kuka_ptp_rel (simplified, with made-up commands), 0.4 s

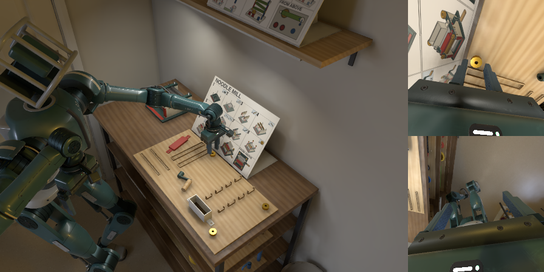R joints 129 70 -90 129 -55 109 -100, 281 -266 1114, -1 0 -100, -26 -97 0, 110. L joints 67 29 -59 61 -117 96 -14, 592 260 852, 1 0 -100, -62 -78 0, 35. Torso joints 361. Base. Camera 712 -801 1854, -11 75 -65, 99 15 0

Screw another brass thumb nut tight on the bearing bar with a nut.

L: PTP_REL {A1 -1.50, A2 -0.73, A3 -0.51, A4 -1.82, A5 -0.49, A6 -2.06, A7 0.73}
